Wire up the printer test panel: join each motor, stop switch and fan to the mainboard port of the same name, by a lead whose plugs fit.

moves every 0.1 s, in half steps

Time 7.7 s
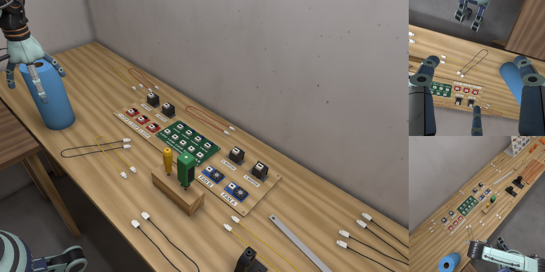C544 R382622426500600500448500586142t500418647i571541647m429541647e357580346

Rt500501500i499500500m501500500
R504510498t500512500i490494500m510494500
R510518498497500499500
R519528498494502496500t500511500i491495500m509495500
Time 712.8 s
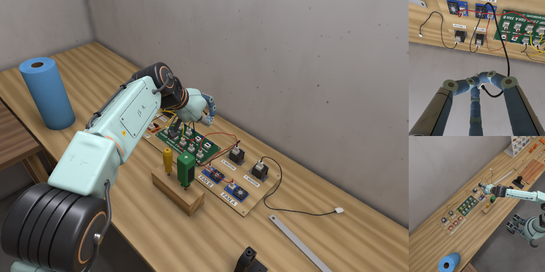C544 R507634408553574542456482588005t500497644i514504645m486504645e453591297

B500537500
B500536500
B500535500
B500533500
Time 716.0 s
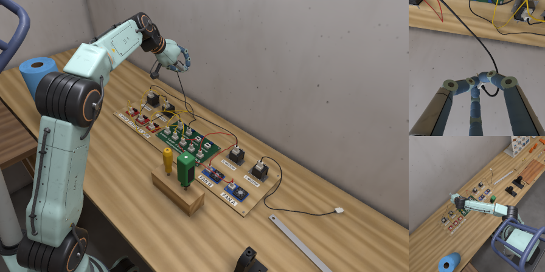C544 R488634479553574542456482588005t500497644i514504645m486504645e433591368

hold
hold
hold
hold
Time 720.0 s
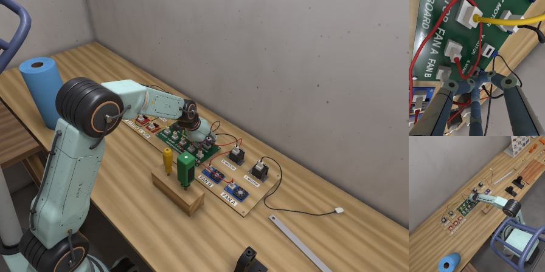C544 R511694443536587533561452563004t500499643i514504645m486505645e445592363

R499508498
R500506500
R500504500
R500504500
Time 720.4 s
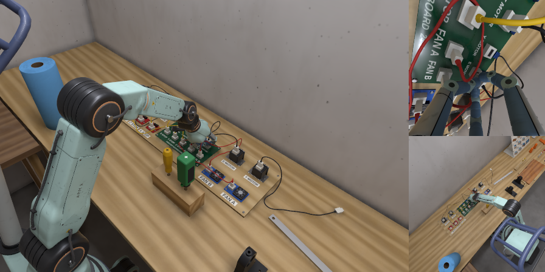C544 R511696442536587533561452563004t500500643i514504645m486505645e445592363

hold
R500504500
hold
hold
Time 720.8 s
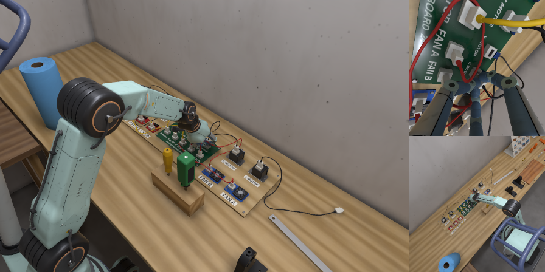C544 R511696442536587533561451562004t500500643i514505645m486505645e445592363

R501500502
R501496502
R499496503
hold
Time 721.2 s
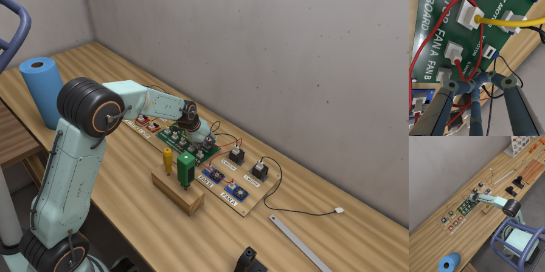C544 R510695443536587533561452563004t500500643i514505645m486505645e445592363

R499500503
hold
R500500500
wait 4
R500502500
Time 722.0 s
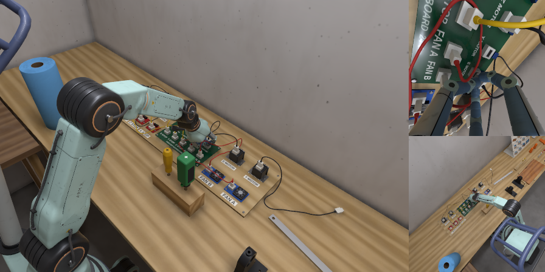C544 R510695443536587533561452563004t500500643i514505645m486505645e445592363

hold
R500504500
R500504500
R500504500
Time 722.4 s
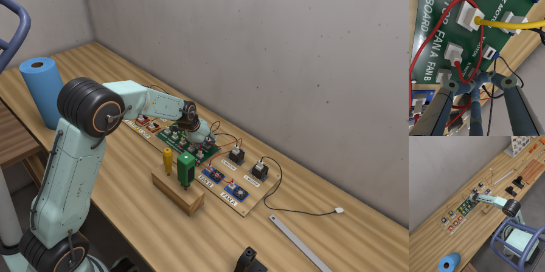C544 R510696443536587533561452562004t500500643i514505645m486505645e445593364

R500504500
hold
hold
R501506497506500493500
